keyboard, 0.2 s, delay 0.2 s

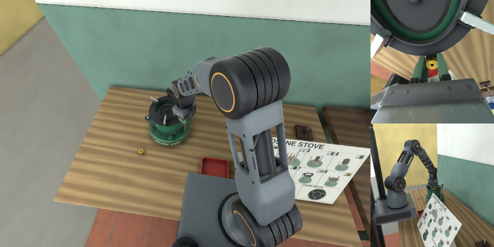R -2 628 419, 1 100 0, 57 0 82, 23. Base. Head 9 58. Camera 820, 0 85 52, 100 0 0

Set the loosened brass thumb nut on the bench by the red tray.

> a1 q24 x23
